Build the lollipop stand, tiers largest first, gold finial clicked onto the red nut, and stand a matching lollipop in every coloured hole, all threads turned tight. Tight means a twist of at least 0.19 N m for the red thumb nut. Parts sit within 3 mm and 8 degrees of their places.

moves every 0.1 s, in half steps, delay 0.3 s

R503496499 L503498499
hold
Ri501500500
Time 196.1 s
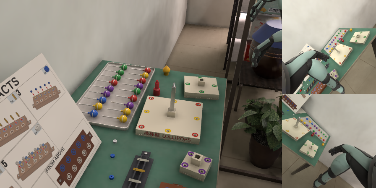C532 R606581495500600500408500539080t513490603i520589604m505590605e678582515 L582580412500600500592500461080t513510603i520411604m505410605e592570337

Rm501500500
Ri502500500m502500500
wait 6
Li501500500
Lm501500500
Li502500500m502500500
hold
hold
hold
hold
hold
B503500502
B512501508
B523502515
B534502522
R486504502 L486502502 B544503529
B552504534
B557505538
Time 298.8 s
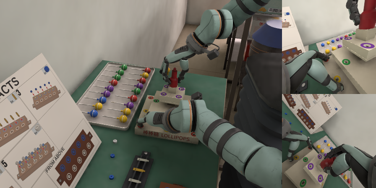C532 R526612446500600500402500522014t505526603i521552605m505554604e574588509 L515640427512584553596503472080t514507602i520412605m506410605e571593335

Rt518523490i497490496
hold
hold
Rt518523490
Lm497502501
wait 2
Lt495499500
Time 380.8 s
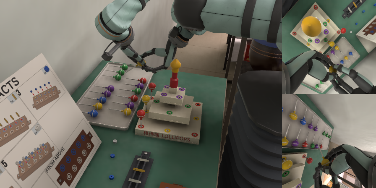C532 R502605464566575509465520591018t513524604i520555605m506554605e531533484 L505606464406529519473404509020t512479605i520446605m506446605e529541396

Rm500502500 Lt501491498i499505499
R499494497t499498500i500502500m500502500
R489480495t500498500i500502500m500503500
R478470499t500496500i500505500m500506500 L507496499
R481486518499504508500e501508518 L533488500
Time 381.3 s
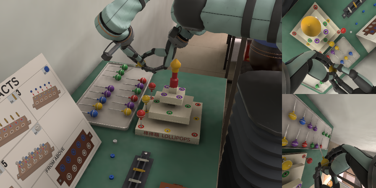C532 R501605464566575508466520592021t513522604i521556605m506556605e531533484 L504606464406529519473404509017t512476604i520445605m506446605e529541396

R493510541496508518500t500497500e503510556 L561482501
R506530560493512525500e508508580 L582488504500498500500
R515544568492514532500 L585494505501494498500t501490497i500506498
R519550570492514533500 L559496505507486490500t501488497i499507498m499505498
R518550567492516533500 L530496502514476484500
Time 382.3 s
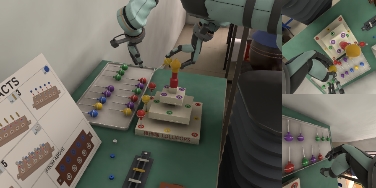C532 R501620489531595491476517596032t513517604i521562606m506562605e538536513 L526604465408539505461408493017t512476604i520446605m505447605e532537402

R513552534494512524500 L513502499515472481500
R508532517496506514500 L512504499514474482500
L512506499516474483500
L510508498517474481500
L507508499515474481500
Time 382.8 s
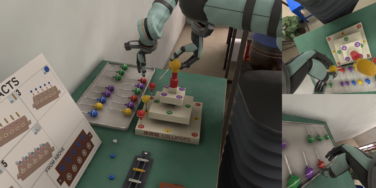C532 R504636502504598482484518597032t513517604i521562606m506562605e548544529 L529606465418555488450419469017t513476604i520445605m505446605e531539401

L506508501514472482500
L506510501514472482500
L504510500515474481500
L503510497517474481500
L502512496516474483500
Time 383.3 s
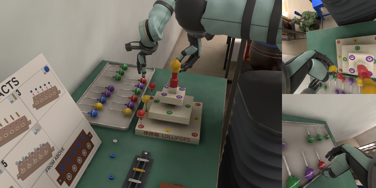C532 R504636502503598482484518597032t513517604i521562606m506562605e549545529 L532610465433571478448434445017t513476604i520445605m505446605e529543397

L499512497514474482500
L499510497515472481500
L499512497514474482500
L499518497513478486500
L501520498510482487500e500536480
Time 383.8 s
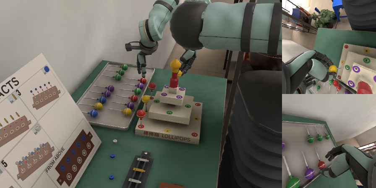C532 R504636502503598482484518597032t513517604i521562606m506562605e549545529 L532614465454585475455453424017t513476604i520445605m505446605e527549391

L501512498506490492500
hold
hold
L503496497
hold
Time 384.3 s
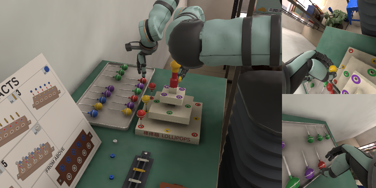C532 R504636502503598482484518597032t513517604i521562606m506562605e549545529 L532619465469592476464465414017t513476604i520445605m505446605e526556386

hold
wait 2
R503512497502498501500 L493504501499498488500
R506526496502496501500 L485510504496498479500
R503526497 L490516502497500483500t500492498i499506498
R503522499t500502500i499496500m500497500 L498518499t500490498i499507498m500504499
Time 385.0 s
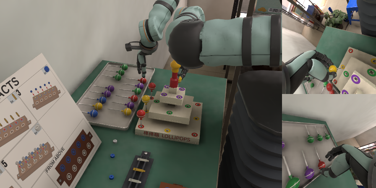C532 R504637502503598482483518597032t513517604i521562606m506562605e549546529 L532619465470592476463465414017t513476604i520445605m505446605e527557386

R503512499t500508500i499494500m500495500 L502516496t500492498i499506498m500503499
R503502497t500509500i500494500m500495500 L503514497
R503498497t500504500i500494500m500495500 L503508497
Rt500498500i500499500m500495500 Lt501492498
Rt500501499i500498499m500499499
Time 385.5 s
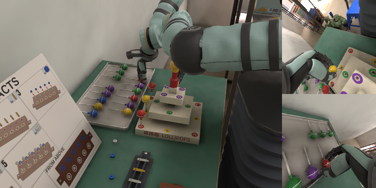C532 R504643502503598483482517597026t513520604i520558606m506559605e548550528 L530624466479594473460467414017t512476604i520446605m505446605e528561387

Rt501509498i499496499m500498499
Rt501514496i499494498m500497498
Rt501510498i499495499m500497499
hold
Ri499494499m499496499
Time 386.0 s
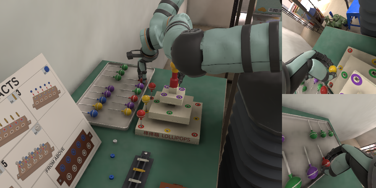C532 R505643502503598483482517597020t513522604i520555605m506556605e548550528 L531625466479594474460467414017t512476604i520446605m505446605e528562387

Rt501509498 L503496499
hold
Rt501510497
hold
R502496496t501511497i499494498
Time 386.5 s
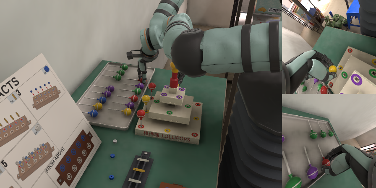C532 R505643502503599483482517597019t513524604i520555606m505555605e548550528 L531625466479594474460467414017t512476604i520446605m505446605e528562387

hold
Ri499493498
Rt501511497m500496498 L503492497
R503496499 L503480497
Rt501512497 L501466498
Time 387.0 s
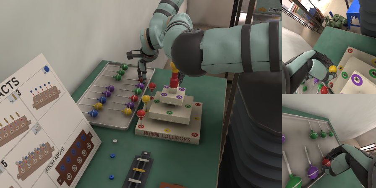C532 R505643502503599483482517597018t513524604i520555606m505555605e548550528 L531625466479594474460467414017t512476604i520446605m505446605e528562387

L501456498t502492498
Rm500495499 L502458496
Ri499492498 L502476496
hold
L503496499
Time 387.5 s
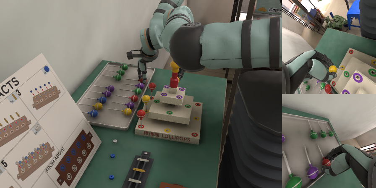C532 R505643502503598483482517597018t513524604i520555606m505555605e548550528 L531618466479594474460467414017t512477604i520446605m505447605e527556386

hold
hold
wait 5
L501516498499500502500
L503532499498500504500
L503530499
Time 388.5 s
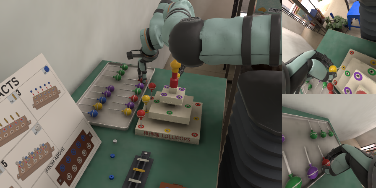C532 R505643502503599483482517597018t512524604i519555606m505555605e548550528 L531616466479594474460467414017t512477604i520446605m505447605e527556387

L502522496
L502518496
L503514499
L503508499
hold
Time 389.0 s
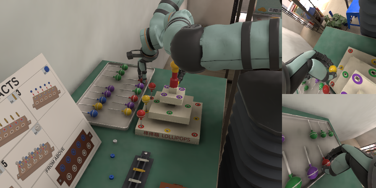C532 R505643502503599483482517597018t512524604i519555606m505555605e548550528 L531624466477594473461466415017t512477604i520446605m505447605e528561388

hold
hold
L502508496
L502518496t501494499i499504499m500502500
L503512499500502500500t500498500i500501500m500501500
Lt500501500i500499500m500499500
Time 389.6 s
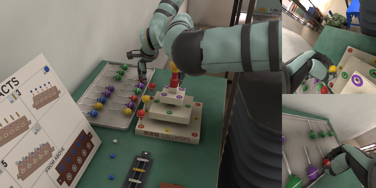C532 R505643502503599483482517597018t512524604i519555606m505555605e548550528 L531626466477594473461466414017t512477604i520446605m505447605e529562388

Lt500501500i500499500m500498500
L501494498500502500500t500501500i500498500m500497500
L505474502499504502500t500502500i500497500m500497500
L512452508498506505500t500505500i500495500m500494500
L512442508495514511500
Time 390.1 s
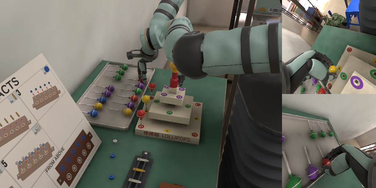C532 R505643502503599483482517597018t512524604i519555606m505555605e548550528 L531628466477594473460466415020t512478605i520445605m505446605e529563388

L511442505490524517500i500497500
L510442502487528518500t501501500i500498500
L508442501487528518500
L506442501489528519500
L505442498488528521500
